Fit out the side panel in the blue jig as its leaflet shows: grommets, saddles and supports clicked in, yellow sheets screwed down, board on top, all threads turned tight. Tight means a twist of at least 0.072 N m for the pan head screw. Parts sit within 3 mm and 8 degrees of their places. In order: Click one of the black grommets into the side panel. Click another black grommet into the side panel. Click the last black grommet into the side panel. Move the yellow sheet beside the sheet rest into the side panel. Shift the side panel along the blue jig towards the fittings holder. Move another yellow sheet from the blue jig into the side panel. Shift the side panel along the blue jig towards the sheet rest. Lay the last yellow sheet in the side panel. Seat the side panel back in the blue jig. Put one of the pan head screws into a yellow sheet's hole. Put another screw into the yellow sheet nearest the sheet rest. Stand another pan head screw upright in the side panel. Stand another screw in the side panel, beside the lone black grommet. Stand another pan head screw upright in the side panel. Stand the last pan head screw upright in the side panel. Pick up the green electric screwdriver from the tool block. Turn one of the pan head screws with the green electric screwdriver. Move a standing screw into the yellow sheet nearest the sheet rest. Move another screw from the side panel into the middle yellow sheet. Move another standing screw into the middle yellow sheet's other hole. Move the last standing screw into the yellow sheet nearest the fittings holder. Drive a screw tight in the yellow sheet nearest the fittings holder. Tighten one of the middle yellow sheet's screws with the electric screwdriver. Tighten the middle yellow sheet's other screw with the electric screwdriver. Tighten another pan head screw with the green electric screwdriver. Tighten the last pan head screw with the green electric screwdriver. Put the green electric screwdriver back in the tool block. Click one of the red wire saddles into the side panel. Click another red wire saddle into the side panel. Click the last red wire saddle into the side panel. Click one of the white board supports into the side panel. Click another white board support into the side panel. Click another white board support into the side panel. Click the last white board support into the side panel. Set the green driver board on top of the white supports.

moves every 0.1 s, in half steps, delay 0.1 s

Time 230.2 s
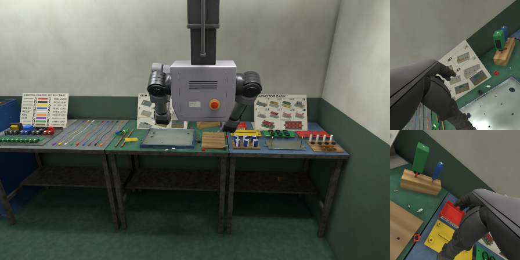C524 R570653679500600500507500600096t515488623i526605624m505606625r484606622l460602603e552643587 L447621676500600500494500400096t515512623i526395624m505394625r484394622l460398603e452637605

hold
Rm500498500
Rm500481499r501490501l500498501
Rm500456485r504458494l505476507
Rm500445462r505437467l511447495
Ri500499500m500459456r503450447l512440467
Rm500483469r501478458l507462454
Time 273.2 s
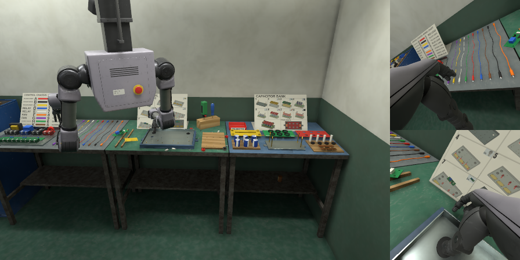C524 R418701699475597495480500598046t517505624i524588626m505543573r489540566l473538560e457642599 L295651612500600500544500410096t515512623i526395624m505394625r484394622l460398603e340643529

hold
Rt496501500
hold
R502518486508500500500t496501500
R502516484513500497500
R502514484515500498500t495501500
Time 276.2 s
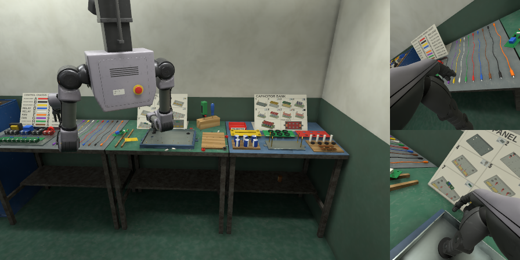C524 R418700699478597510481486597046t515505624i524588626m505544574r489540566l473538560e456643593 L295651612500600500544500410096t515512623i526395624m505394625r484394622l460398603e340643529

R503512490
R502508492
R502504494502500501500t499497500
R503504495
hold
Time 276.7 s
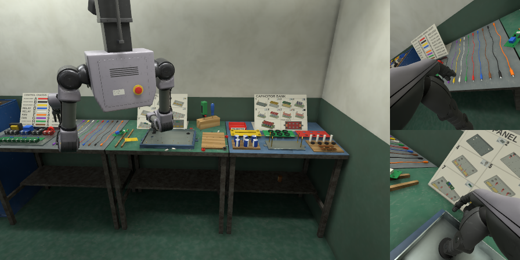C524 R418700699479597510481486597046t514505624i524588626m505544574r489540566l473538560e455643594 L295651612500600500544500410096t515512623i526395624m505394625r484394622l460398603e340643529

Rt500497499
hold
Rt500497499
hold
Rt501497499
R503502497502506501500
R504500499502512501500
R505498497500518500500t501498500
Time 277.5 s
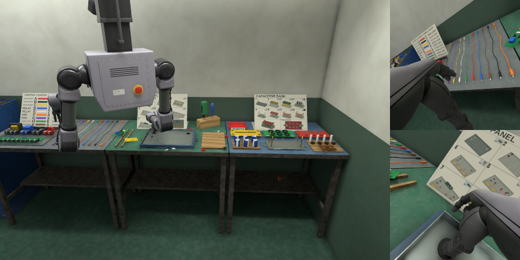C524 R418700699479597511484485598047t514504624i524588626m505544574r489540566l473538560e455643593 L295651612500600500544500410096t515512623i526395624m505394625r484394622l460398603e340643529

R507498496500524500500t501499500
R509498496502526501500t501500500
R509498496502526501500
R507496498500526500500
R507496498500528500500t502500499
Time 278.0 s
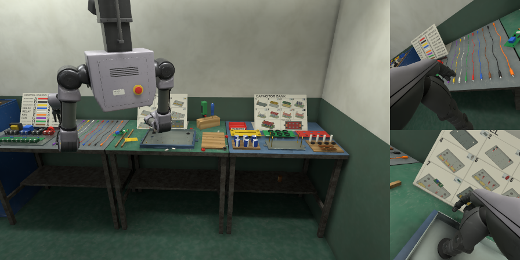C524 R421699699482597516506485599047t514504624i524588626m505544574r489540566l473538560e453644591 L295651612500600500544500410096t515512623i526395624m505394625r484394622l460398603e340643529

R509496498500530500500
R509496498500528500500
R504496499502516501500
Rt502500500
hold
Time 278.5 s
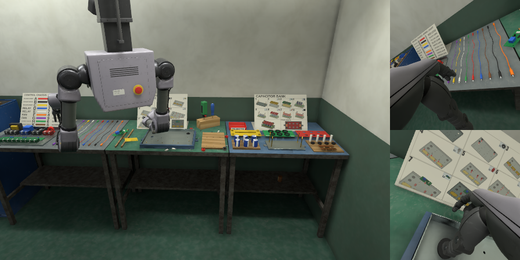C524 R423699699485597519525485596047t515504624i524588626m505544574r489540566l473538560e450644590 L295651612500600500544500410096t515512623i526395624m505394625r484394622l460398603e340643529

Rt502501500
hold
Rt502502500
hold
R494496500499490502500
R489496501499478502500t503502501
R491494504500474500500t503502501
R491494504498474499500
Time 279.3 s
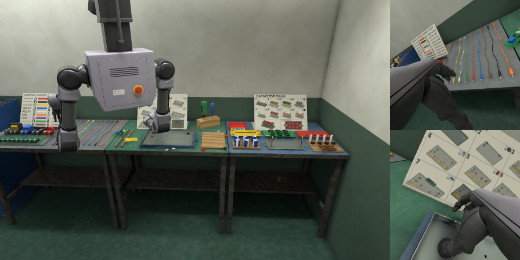C524 R422699699483597518515485598046t514505624i524588626m505544574r489540566l473538560e451644590 L295651612500600500544500410096t515512623i526395624m505394625r484394622l460398603e340643529

R489494501498474499500
R489494501500474500500t503503500
R489496501499472502500
R489496501499472502500
R489492501500474500500
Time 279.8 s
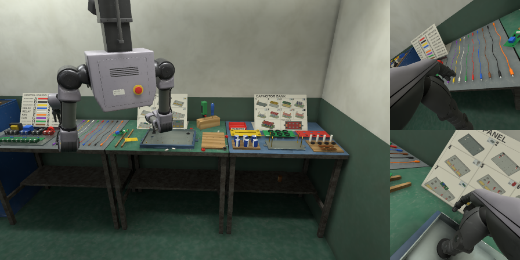C524 R419698699479597513488485598046t515505624i524588626m505544574r489540566l473538560e454644591 L295651612500600500544500410096t515512623i526395624m505394625r484394622l460398603e340643529

R488486499500474500500t503503500
R492482500498482501500
R496482499498488501500
R496480499500490500500t499499500
R499482498500492500500t498498500
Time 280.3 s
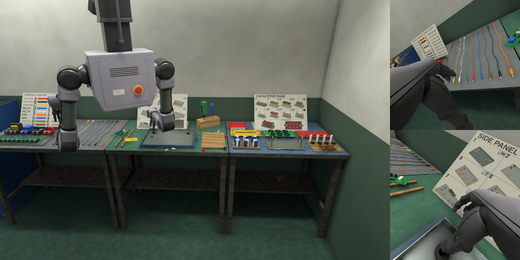C524 R417693698477597509470485594044t518507624i524588626m505544574r489540566l473538560e458643594 L295651612500600500544500410096t515512623i526395624m505394625r484394622l460398603e340643529

R500488500t498497500
R500496500
Rt499499500
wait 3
R502502501
hold
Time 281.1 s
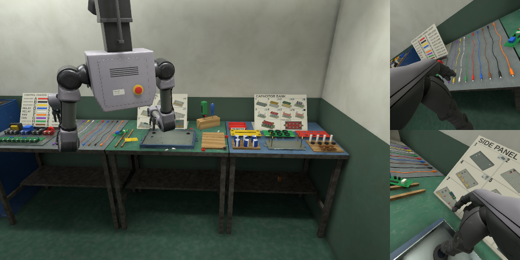C524 R416691698477597508468485594046t515505624i524588626m505544574r489540566l473538560e459643594 L295651612500600500544500410096t515512623i526395624m505394625r484394622l460398603e340643529

R502500501
hold
hold
R500480500
R500464500
R500474500
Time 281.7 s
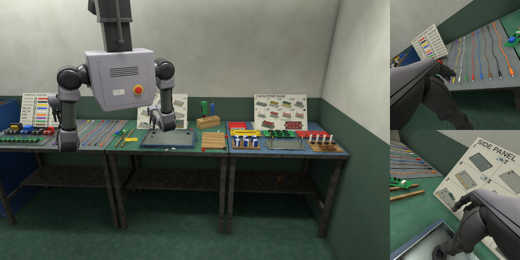C524 R417690698477597508468485594046t515505624i524588626m505544574r489540566l473538560e459643594 L295651612500600500544500410096t515512623i526395624m505394625r484394622l460398603e340643529

hold
R500500500
hold
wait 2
B499503498
B496512491
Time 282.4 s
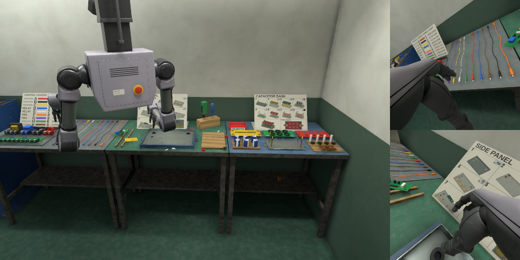C524 R417686698477597508468485594046t515505624i524588626m505544574r489540566l473538560e459643594 L295651612500600500544500410096t515512623i526395624m505394625r484394622l460398603e340643529

B491526481
B487538472
B485547465
B483554460
B482558458
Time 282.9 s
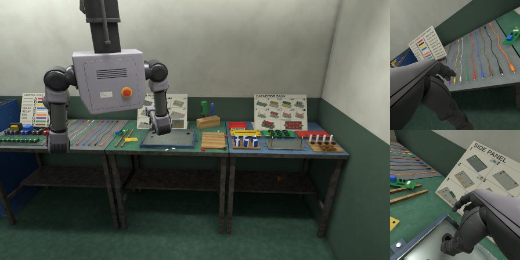C524 R418686686477597510476485596046t515505624i524588626m505544574r489540566l473538560e452643579 L289651610500600500537500407096t515512623i526395624m505394625r484394622l460398603e327643524

B483557459
B484552462
B486545466
B489535474
B493523484
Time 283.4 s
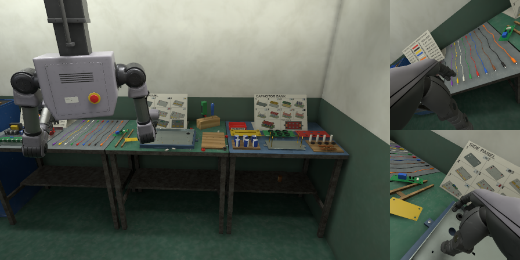C524 R415686664479597513491485598046t515505624i524588626m505544574r489540566l473538560e433643553 L277651608500600500522500403096t515512623i526395624m505394625r484394622l460398603e302643517

B497510493
hold
hold
hold
hold
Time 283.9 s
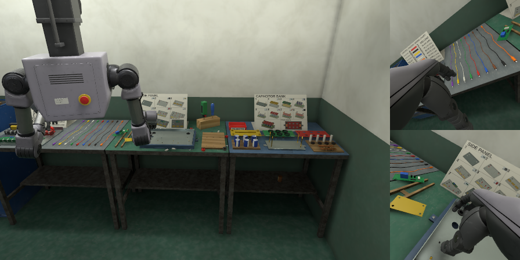C524 R415686660480597514493485599046t515505624i524588626m505544574r489540566l473538560e429643548 L275651608500600500519500402096t515512623i526395624m505394625r484394622l460398603e297643516

hold
hold
R542502488499516502500t500501500i500499500
R583504476501532504500t500504500i500496500
R601504471500536506500t500508500i499492500
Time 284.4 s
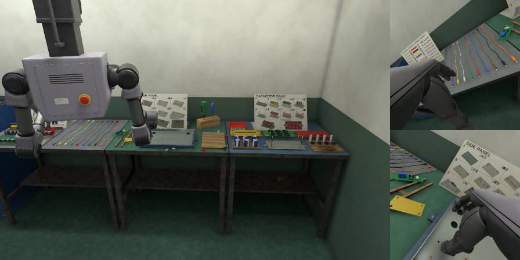C524 R418686659480597514498485599046t515505624i524588626m505544574r489540566l473538560e431644547 L274651608500600500519500402096t515512623i526395624m505394625r484394622l460398603e297643516

R598504472500538506500t500510500i499490500
R596502473501538504500t500510500i499490500
R596504471499538504500t500503500i500496500m500500499l500500499
R598504472499538504500t500496500m500500499l500500499
R598504474501538504500t500498500i500499500m500500501l500499500
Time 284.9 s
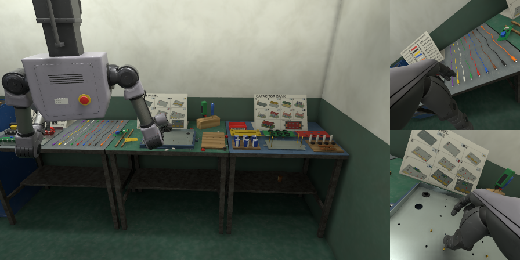C524 R443687652481596521530485594029t515516624i523576626m505544574r489540566l473538560e449642536 L274651608500600500519500402096t515512623i526395624m505394625r484394622l460398603e296643516

R594504473500536506500t500503500m500500501l500500501
R594504473500538506500
R598504472499538504500t500504500i500495500m500500499l500501500
R596504473499538504500t500510499i499489498m500500497r500500498l500500498
R596504473501538504500t500501500i500499500m500500499r500499500l500500499
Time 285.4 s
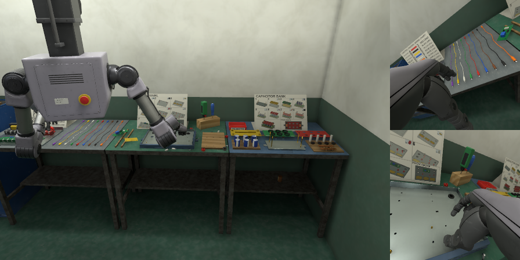C524 R473688644485595528565489575027t515517624i523574626m505544575r489540566l473538560e466635530 L274651608500600500519500402096t515512623i526395624m505394625r484394622l460398603e296643516

R598504474501538504500i501504500m500500501r500500501
R596504473501538504500r500500501l500500501
R596504473499538504500
R596504473498538506500i500501500
R594502473498536506500
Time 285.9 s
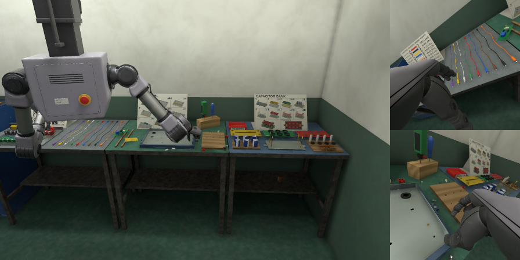C524 R497689637490594532586492550025t515518624i523574625m505544574r489540566l473538559e479627529 L274651608500600500519500402096t515512623i526395624m505394625r484394622l460398603e297643516

R596502473499536504500
R596502473501538504500
R596504473501540504500
R596504473499538504500
R598502474499538504500
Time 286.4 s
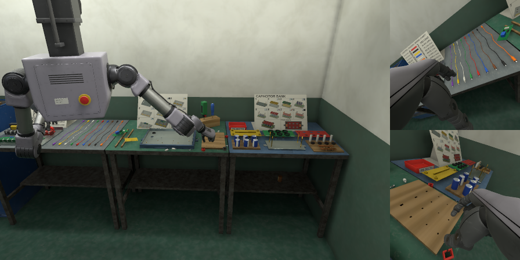C524 R527690629498594535599498513026t515518624i523574625m505544574r489540566l473538559e487620533 L274651608500600500519500402096t515512623i526395624m505394625r484394622l460398603e297643516

R591504476499536504500
R569516483499526504500
R542526488499518502500
R518522494
hold
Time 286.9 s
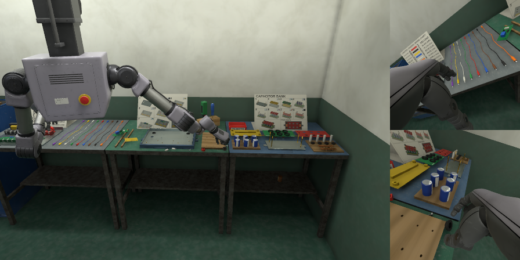C524 R548693623503594535599502484026t515518624i523574625m505544574r489540566l473538559e486619542 L274651608500600500519500402096t515512623i526395624m505394625r484394622l460398603e297643516

hold
R500500500
R500502500
R508510502501504498500
R517520505501506498500
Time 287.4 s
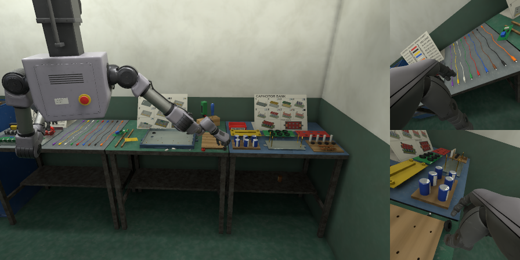C524 R549695623504594534599502484026t515518624i523574625m505544574r489540566l473538559e485620543 L274651608500600500519500402096t515512623i526395624m505394625r484394622l460398603e297643516

R514526504
R508526500
R504526499
R500526500
hold
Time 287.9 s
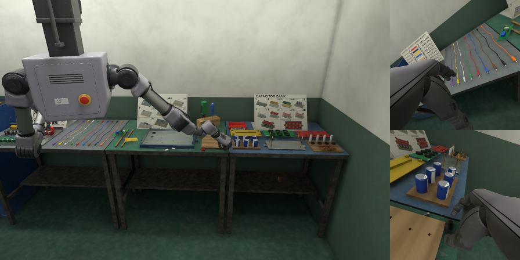C524 R552701624505594534598501481026t515518624i523574625m505544574r489540566l473538559e479623552 L274651608500600500519500402096t515512623i526395624m505394625r484394622l460398603e297643516

hold
R502500499
Rt500502500i500499500
Rt500505500i500496500
Rt500505500
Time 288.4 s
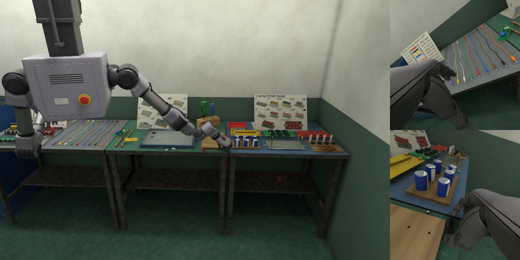C524 R552703624506594534598501481025t515518624i523574625m505544574r489540566l473538559e478623554 L274651608500600500519500402096t515512623i526395624m505394625r484394622l460398603e297643516

Rt500505500i500496500
Rt500504500i500496500
Rt500504500i500496500
Rt500504500i500496500
Rt500504500i500496500
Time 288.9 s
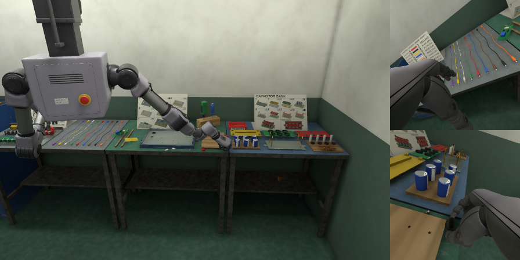C524 R552703624506594534598501481015t515526624i522568625m505544574r489540566l473538559e478623554 L274651608500600500519500402096t515512623i526395624m505394625r484394622l460398603e297643516

Rt500501500i500499500
Rt500507498i499493498m500500499r500500499l500500499
Rt501513496i499487496m500500497r500500497l500500497
Rt502517495i499484495
Ri499484495m500500497r500500497
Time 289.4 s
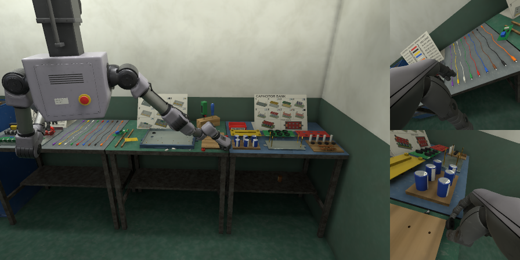C524 R552703624506594534598501481011t514528624i522566625m505544573r489540565l473538558e478623554 L274651608500600500519500402096t515512623i526395624m505394625r484394622l460398603e297643516

Rt503516495i498483494m500500497r500500497l500500498
Rm500500497l500500498
Rm500500497r500500497l500500498
Rt504516496m500500497l500501498
Rm500500497r500501497l500501498
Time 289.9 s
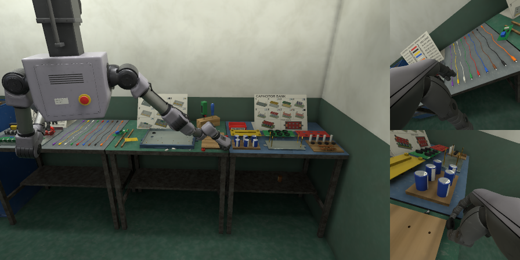C524 R552703624506594534598501481010t513529624i522565625m505544568r489540560l473538555e478623554 L274651608500600500519500402096t515512623i526395624m505394625r484394622l460398603e297643516

hold
R498500501m500500497r500501498l500501498
hold
Rm500501498r500501499
hold
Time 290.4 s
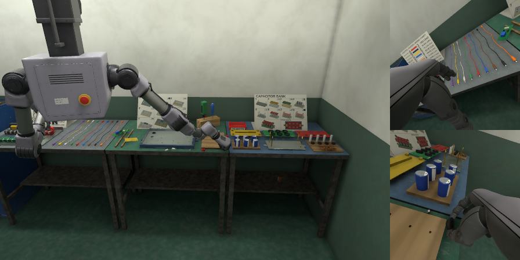C524 R552703624506594534598501481011t514529624i522565625m505544563r488542557l472539552e478623554 L274651608500600500519500402096t515512623i526395624m505394625r484394622l460398603e297643516

hold
R499490502
R499480502
R500468500t505517495r500501499l500501499
R501462498
R500472500
